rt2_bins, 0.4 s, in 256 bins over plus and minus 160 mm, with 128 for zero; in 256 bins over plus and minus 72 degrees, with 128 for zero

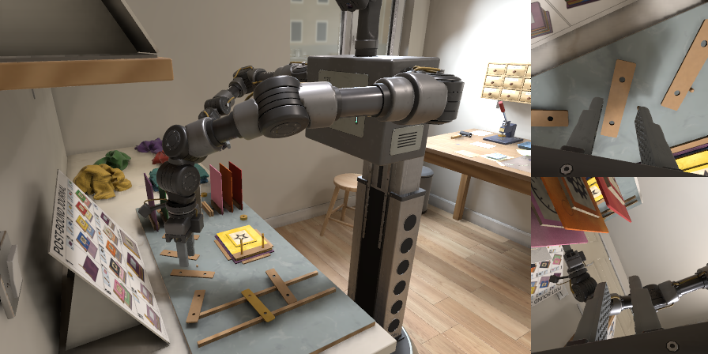R 397 -272 1050, 13 96 -24, -97 17 17, 22. L 633 60 884, 0 0 -100, -58 -82 0, 36. Base. Camera 790 785 1371, -43 -83 -36, -88 47 -1

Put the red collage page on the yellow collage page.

0 111 91 97 98 119 146 204 128 128 128 128 128 128 172 128 128 128
